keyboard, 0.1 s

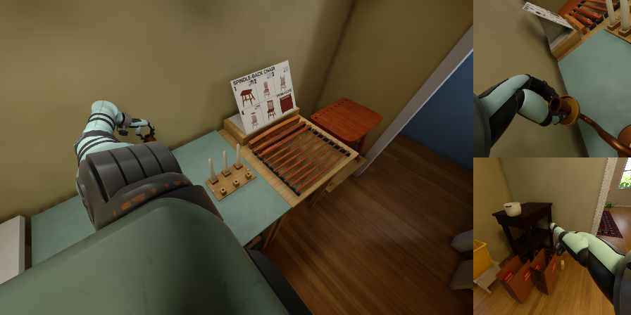R 646 447 -482, 57 67 49, 65 0 -76, 0, tips 54 81 67, 19 68 88, 4 70 94. L -410 584 612, -1 100 -2, -60 -2 -80, 24, tips 13 -20 105, 20 -58 105, 5 -57 105. Base. Head 54 50. Camera 785, 0 77 64, 100 0 0

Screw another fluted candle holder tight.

L> z4 thumb 0 1 0 index 0 -2 0 middle 0 -2 0
